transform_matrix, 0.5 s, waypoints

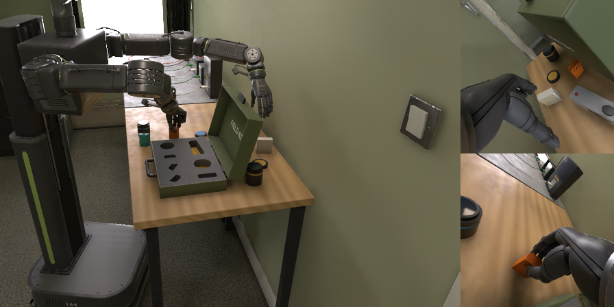R 371 107 854, 0 1 -100, 27 96 1, 15, tips 13 25 104, 20 53 106, 5 53 106, -8 33 49, -18 34 44. L 686 134 942, 0 0 -100, -39 92 0, 81, tips 13 10 103, 18 -89 104, 3 -90 105, -11 -90 102, -24 -88 86. Base. Camera 655 -1183 1485, -4 87 -49, 100 7 4
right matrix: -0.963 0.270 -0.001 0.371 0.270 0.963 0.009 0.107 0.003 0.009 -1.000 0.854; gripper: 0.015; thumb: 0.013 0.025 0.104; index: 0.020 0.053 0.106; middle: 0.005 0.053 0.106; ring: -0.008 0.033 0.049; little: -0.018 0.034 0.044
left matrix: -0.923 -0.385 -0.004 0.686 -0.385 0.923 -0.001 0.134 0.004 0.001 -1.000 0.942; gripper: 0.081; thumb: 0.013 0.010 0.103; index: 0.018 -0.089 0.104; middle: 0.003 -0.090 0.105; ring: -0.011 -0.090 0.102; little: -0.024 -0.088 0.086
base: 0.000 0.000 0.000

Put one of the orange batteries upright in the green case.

right matrix: -1.000 0.016 0.003 0.383 0.016 1.000 0.000 0.025 -0.003 0.000 -1.000 0.918; gripper: 0.002; thumb: 0.015 0.041 0.099; index: 0.019 0.045 0.103; middle: 0.004 0.045 0.102; ring: -0.008 0.034 0.047
left matrix: -0.923 -0.385 -0.004 0.686 -0.385 0.923 0.000 0.134 0.004 0.002 -1.000 0.942
